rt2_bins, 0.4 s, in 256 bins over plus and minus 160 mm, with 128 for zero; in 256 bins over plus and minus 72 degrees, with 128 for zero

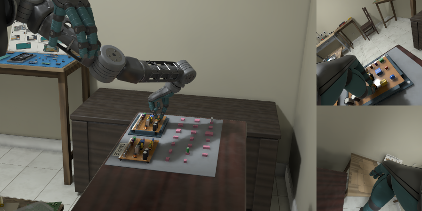R 632 -71 506, 0 0 -100, 100 0 0, 96, tips 15 -12 123, 21 106 124, 4 106 125, -13 107 122. L 252 690 42, 2 2 -100, 87 49 2, 0, tips 15 -36 124, 16 -55 126, 6 -45 63, -10 -43 55. Base. Camera 1262 -611 682, -58 74 -34, 78 62 2

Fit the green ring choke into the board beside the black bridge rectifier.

0 128 128 128 128 128 128 0 128 128 128 128 128 128 128 128 128 128 128 128 128 128 125 128 127 128 255 128 128 128 128 128 128 128 128 128 128 128 128 128 128 128
